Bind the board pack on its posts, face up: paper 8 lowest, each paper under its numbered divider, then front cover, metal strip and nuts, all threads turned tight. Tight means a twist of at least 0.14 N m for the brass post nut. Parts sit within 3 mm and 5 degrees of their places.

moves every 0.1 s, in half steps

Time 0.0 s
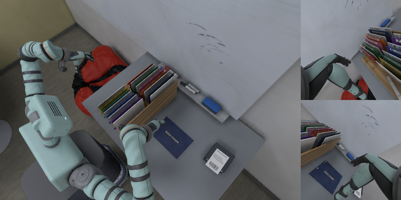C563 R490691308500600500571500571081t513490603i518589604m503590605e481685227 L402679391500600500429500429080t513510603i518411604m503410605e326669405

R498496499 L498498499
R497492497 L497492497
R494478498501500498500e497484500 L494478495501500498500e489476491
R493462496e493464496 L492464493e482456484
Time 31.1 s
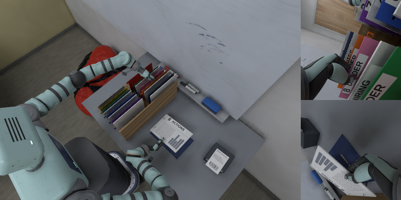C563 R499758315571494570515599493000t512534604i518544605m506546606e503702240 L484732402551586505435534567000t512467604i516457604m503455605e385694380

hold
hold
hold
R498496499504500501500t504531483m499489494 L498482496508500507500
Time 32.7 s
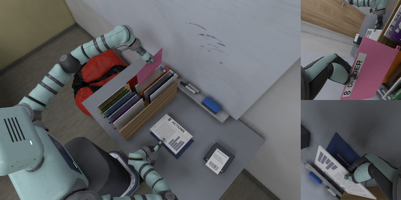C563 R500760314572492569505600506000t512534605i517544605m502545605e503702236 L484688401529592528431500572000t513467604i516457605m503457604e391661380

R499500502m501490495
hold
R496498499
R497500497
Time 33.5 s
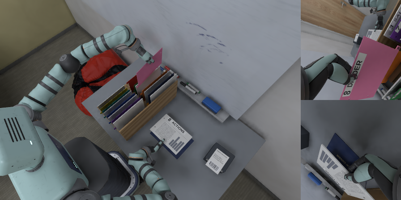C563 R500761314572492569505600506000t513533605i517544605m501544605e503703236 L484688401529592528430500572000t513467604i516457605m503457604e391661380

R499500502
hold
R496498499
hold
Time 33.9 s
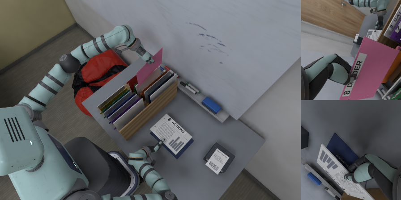C563 R500761315572492569505600506000t513533605i517544605m501544605e503703237 L484688401529592528430500572000t512467604i516457605m503457604e391661380

hold
hold
R498490499e503492505
R498482499e506488505
R498478499
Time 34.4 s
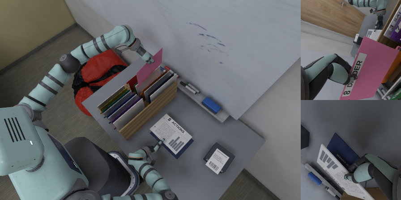C563 R500760315572492569505600506000t513533605i517544605m501544605e503702237 L484688401529592528430500572000t512467604i516457605m503457604e391661380

R498480499
R498486499
Rt504532482i499481490
hold
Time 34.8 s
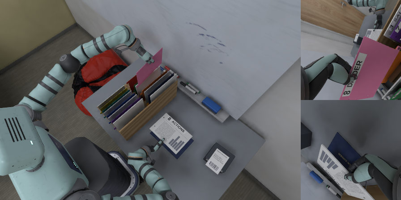C563 R500758314572492569505600506000t513533605i517544605m501544605e504701237 L484688401529592528430500572000t512467604i516457605m503457604e391661380

hold
R498496499501500496500
R498498499
R498500499499502492500
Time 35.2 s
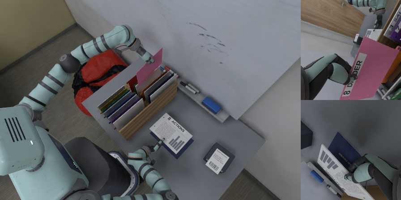C563 R500758314572491569507600506000t512534605i517544605m501544605e504701237 L484688401529592528430500572000t512467604i516457605m503457604e391661380

R498500499501502487500
R498498499501500487500 Lt499485494
R498498499499500489500
R498498499501500490500
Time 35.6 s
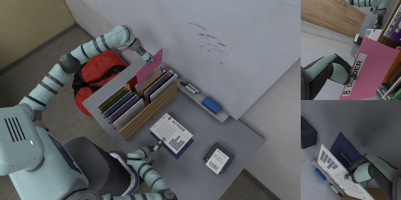C563 R500758314571485568516599505000t512534605i517544605m501544605e502704238 L484688401529592528430500572000t512467604i516457605m503457605e391661380

R497500497501500493500
R497504497
R498506499
R499504502
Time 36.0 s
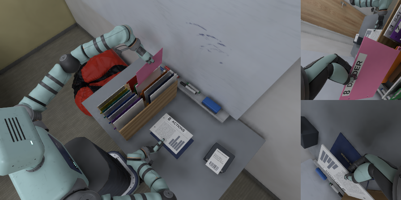C563 R500759314571483568519598505000t512534605i517544605m501544605e502706238 L484688401529592528430500572000t512467604i516457605m503457605e391661380

Rt503532482m503490494
R497498500
hold
R497498497m499491495
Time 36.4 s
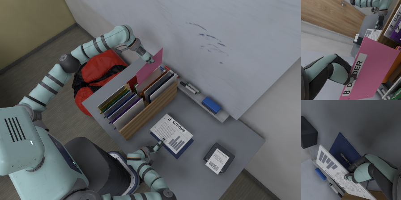C563 R500760315571483568519598505000t512534605i517544605m505545605e501706238 L484688401529592528430500572000t512467604i516457605m503457605e391661380

hold
R498498496
Rm502490495
R501498498
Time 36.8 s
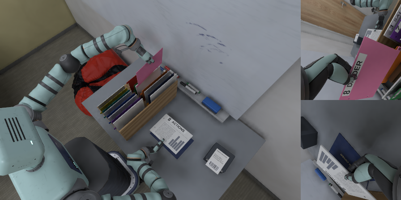C563 R500760314571483568519598505000t512534605i517544605m503545605e501706238 L484688401529592528430500572000t512467604i516457605m503457605e391661380

hold
R502498501
R500498503
R496498502
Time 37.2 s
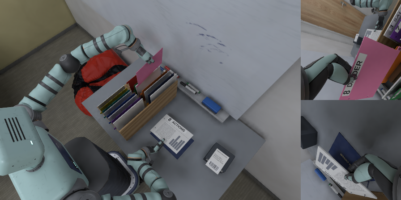C563 R500761314571483568519598506000t512534605i517544605m506545605e501706238 L484688401529592528430500572000t512467604i516457605m503457605e391661380

R494498500t505532482m498490495
R494496500
R494496498
R497498495
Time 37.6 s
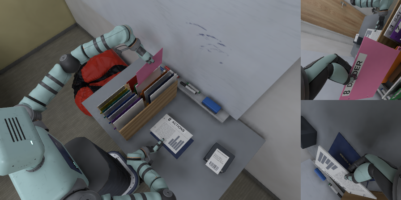C563 R499761315571483568519598505000t512534605i517544605m503545605e501707239 L484688401529592528430500572000t512467604i516457605m503457605e391661380

R500498494
R502498494
R503498497
R504498501
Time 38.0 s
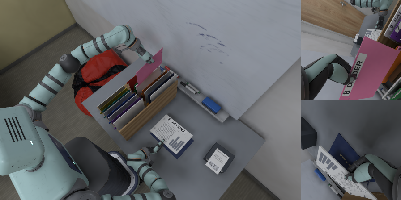C563 R500761314571483568519598505000t512534605i517544605m503545605e501707238 L484688401529592528430500572000t512467604i516457605m503457605e391661380

R502498504
R498498506
R496498505
R496498499
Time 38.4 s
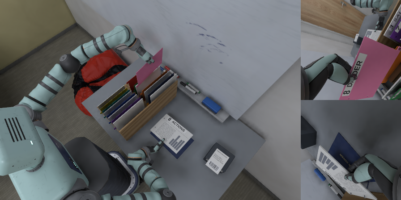C563 R500761315571483568519598506000t512534605i517544605m503545605e501707239 L484688401529592528430500572000t512467604i516457605m503457605e391661380

R494498495
R497498495
hold
hold
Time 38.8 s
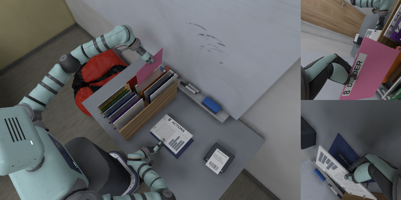C563 R500762314571483568519598505000t512534605i517544605m503545605e501707238 L484688401529592528430500572000t512467604i516457605m503457605e391661380

hold
R498502499503500503500 L502478483498494499500
R500506500506500505500 L508456464497486497500
R498504499505500504500 L515432444494478495500e493456496
